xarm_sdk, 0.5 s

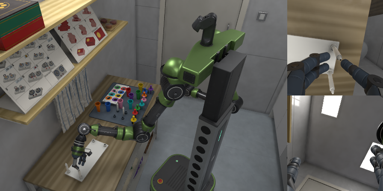R 304 -221 1235, 20 -1 98, -98 1 20, 126, tips 0 -75 146, 12 74 147, -12 74 147. L 393 688 897, -6 17 -98, -32 93 18, 20, tips 0 19 146, 12 -18 147, -12 -18 147. Base. Camera -423 1103 2122, 48 -61 -63, -78 -63 1
right.set_servo_cartesian([303.8, -220.9, 1234.5, 11.3, -0.3, 89.5])
right.set_gripper_position(850)
right.move_thumb(0.0, -74.9, 145.6)
right.move_index(11.5, 73.7, 146.7)
right.move_middle(-11.5, 73.7, 146.7)
left.set_servo_cartesian([393.5, 688.2, 897.4, 169.6, -0.1, -161.2])
left.set_gripper_position(134)
left.move_thumb(0.0, 19.1, 145.8)
left.move_index(11.5, -17.8, 147.2)
left.move_middle(-11.5, -18.0, 147.0)
base.move(0.0, 0.0, 0.0)

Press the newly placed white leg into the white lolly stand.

right.set_servo_cartesian([303.7, -220.7, 1234.6, 11.3, -0.2, 89.5])
right.move_thumb(0.0, -74.8, 145.6)
right.move_index(11.5, 73.6, 146.8)
right.move_middle(-11.5, 73.6, 146.8)
left.set_servo_cartesian([395.6, 681.6, 879.3, 168.1, -0.1, -161.2])
left.set_gripper_position(139)
left.move_thumb(0.0, 19.2, 145.8)
left.move_index(11.5, -18.6, 147.1)
left.move_middle(-11.5, -18.5, 147.0)
base.move(-0.1, 0.0, 0.0)
